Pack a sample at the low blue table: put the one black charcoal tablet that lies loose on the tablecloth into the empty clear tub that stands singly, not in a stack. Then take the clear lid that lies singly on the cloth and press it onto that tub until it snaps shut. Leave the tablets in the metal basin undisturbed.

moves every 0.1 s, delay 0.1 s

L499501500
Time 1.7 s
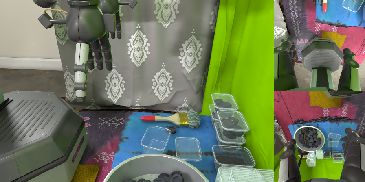C529 R474555364501600500510500600126t500425645i523574647m500574647r477574647e441455306 L473557437499600500490500401126t500576645i523426647m500426647r477426647e407527490

Ri500503499r500503499
Ri500511495r500511495
R499501501i500517491r500517491
Ri500519489r500519489
Ri500514491r500514491 L500500501
Ri500512491r500512491
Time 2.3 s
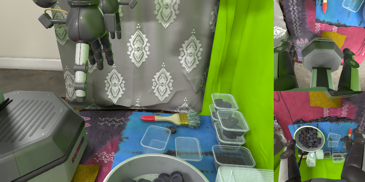C529 R474555365501600500510500600126t500425645i523591638m500574647r477591638e441455306 L473557437499600500490500401126t500576645i523426647m500426647r477426647e407527490

Ri500509493r500509493
hold
Ri500504497r500504497
R504498504t500504500m500496500 L499500505500500499500
R510495509t500507500m500493500 L498497513500500497500
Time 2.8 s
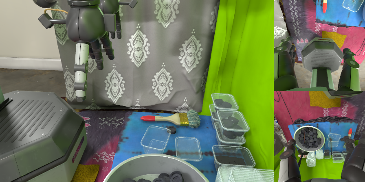C529 R474555365501600500510500600126t500424645i523602629m500574647r477602629e441455306 L473557437499600500490500401126t500576645i523426647m500426647r477426647e407527490

R519491516500499500500t500510500m500490500 L498495521499500496500
R526487522t500511500m500490500e525482522 L498494525499500495500
R532484527500499500500t500510500m500490500e528479527 L498493527499500495500
R535482530500498500500t500508500m500489500e528482532 L498492529500500494500
R535482530500498500500t500506499m500489499e527479535 L497492530500500494500
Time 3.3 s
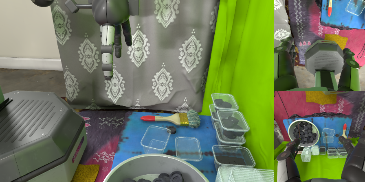C529 R487548375501600500508500600103t500438646i523603629m500559647r477603629e451450316 L473553449507600499490500401126t500576645i523426647m500426647r477426647e401527498

R536482530500498500500t500506499m500489499e525478537 L497492531500500494500
R536482530t500506500m500490500e523478539 L497492531499500494500
R536482530501499500500t500507500m500489500e519480539 L497492530500500494500
R536482530501498499500t500508500m500489500e516484539 L497493529500500494500
R536483530t500509500m500488500e515486542 L498493528500500494500e481496509
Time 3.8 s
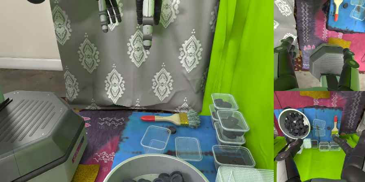C529 R507538392500600501505499600079t500446645i523603629m500543647r477603629e464440337 L472549466519598498490500401126t500576645i523426647m500426647r477426647e391526508

R536481530500498500500t500509500m500490500e513481547 L498493525500500495500e481493505
R536481530t500509500m500495500e510483551 L498495522500500496500e483495503
R532484527500498499500t500509500m500496500 L498497516500500497500
R528486524t500509500 L498498509500500498500
R521489517t500509500 L499499503
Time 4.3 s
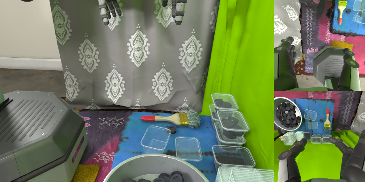C529 R525529408500600501501499600056t500458645i523603629m500532646r477603629e470434362 L471545477526596497490500401126t500576645i523426647m500426647r477426647e380524510

R514493511t500503499m500494499
R507497505t500513497i500497503m500478494r500497503
R502499502t500502500i500499500m500501500r500499500
Rt500504500m500500501
Rt500499501i500502498m500512503r500502498
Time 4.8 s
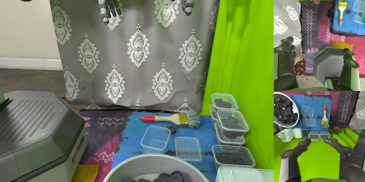C529 R531526412500600501501499600036t500468644i523601631m500522645r477601631e470434374 L471545478526596497490500401126t500576645i523426647m500426647r477426647e379524510

hold
hold
hold
R499501499 L499501500
hold
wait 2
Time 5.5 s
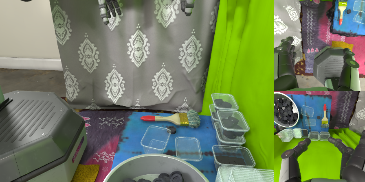C529 R531526412500600501501499600046t500467645i523603629m500531647r477603629e470434374 L471545478526596497490500401126t500576645i523426647m500426647r477426647e379523510

R499502500 L499502499
R499504500e500501499 L499505499e503504501
R499508499e500505499 L499509500e503509501
R499512499500499500500e500509499 L500512500e503513501
R499515500e500513500 L500515500e503515500
R499518500e500517500 L500519500e502518500
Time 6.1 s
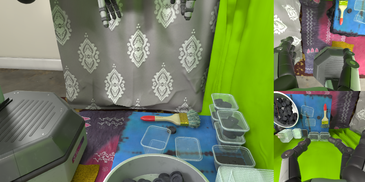C529 R531529412500600501501499600046t500467645i523603629m500531647r477603629e470437373 L471548477526596497490500401126t500576645i523426647m500426647r477426647e379527510

R499522500e500519500 L499522500e501520500
R499525499e500521501 L499525500e500520500
R499524500e500521501 L499524500e501520500
R499522500e500519500 L499522500e501521500
R500520500e500518500 L500520500e503521500
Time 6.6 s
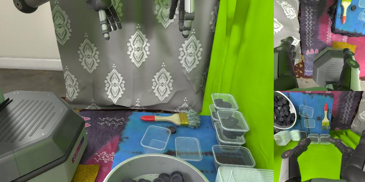C529 R530541412500600501501499600046t500467645i523603629m500531647r477603629e471448374 L471560478526596497490500401126t500576645i523426647m500426647r477426647e378537510

R500520499e500518500 L500521499e503521500
R499520500e500518500 L500521499e502520501
R499520500e500518500 L499520500e502520501
R499521500e500519500 L499520500e502520501
R500520500e500518500 L499520500e502520501
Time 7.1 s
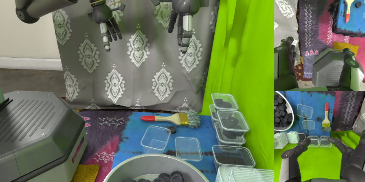C529 R530552412500600501501499600046t500467645i523603629m500531647r477603629e471459374 L471571477527596497490500401126t500576645i523426647m500426647r477426647e378548510

R500519499e500517500 L500520500e503520501
R499519499e500517500 L500519500e503521500
R499521500e500519500 L500521500e502521500
R500521500e500519500 L499521500e502521501
R500521500e500519500 L499521500e502521501
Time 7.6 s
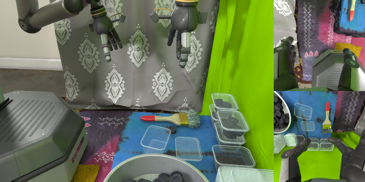C529 R530563412500600501501499600046t500467645i523603629m500531647r477603629e471470373 L471582478527596497490500401126t500576645i523426647m500426647r477426647e379558510

R499520500e500518500 L499520500e503521501
R499521500e500519500 L500522500e502521500
R500521500e500519500 L500522500e502521500
R500520500e500518500 L500520500e503521501
R499521500e500519500 L499521499e502521501
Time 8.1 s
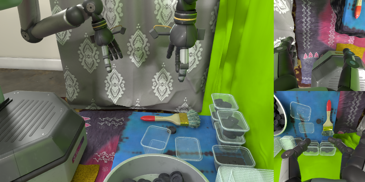C529 R531574412500600501501499600046t500467645i523603629m500531647r477603629e471481374 L471593478526596497490500401126t500576645i523426647m500426647r477426647e378570510

R499521500e500519500 L499521499e502521501
R499522499e500519500 L499522500e502521500
R500520499e500518500 L500520500e503521501
R500520500e500518500 L500520500e503521501
R499520500e500519500 L500521500e502521501
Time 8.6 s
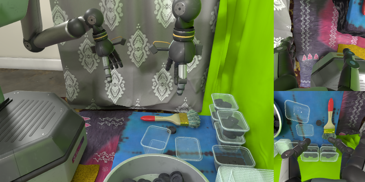C529 R530585412500600501501499600046t500467645i523603629m500531647r477603629e471492374 L471604477526596497490500401126t500576645i523426647m500426647r477426647e378581510

R499521500e500519500 L500521500e502521500
R500521500e500519500 L500522500e502521500
R500520500e500518500 L500520500e502521501
R499520500e500518500 L499520500e502521501
R499521500e500519500 L499521500e502521501
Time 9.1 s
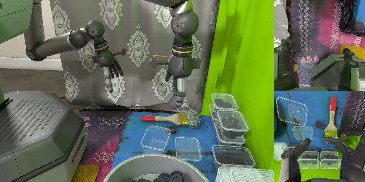C529 R531596412500600501501499600046t500467645i523603629m500531647r477603629e471503374 L471615477526596497490500401126t500576645i523426647m500426647r477426647e379592510

R500521500e500519500 L500522500e502521501
R500521500e500519500 L500522500e502521501
R500519500e500518499 L500519500e503521501
R499516500e500516499 L499516500e504521502
R499513499e500512499 L500513500e505518502
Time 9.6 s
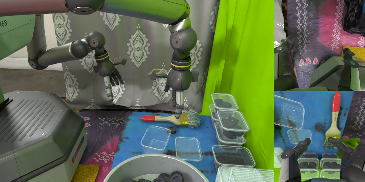C529 R530607412500600501500499600046t500467645i523603629m500531647r477603629e471514374 L471626477527596497490500401126t500576645i523426647m500426647r477426647e379603510

R500509499e500507500 L500509500e504512501
L500505500e502505500
R499503500 Le502501500
hold
R499502500
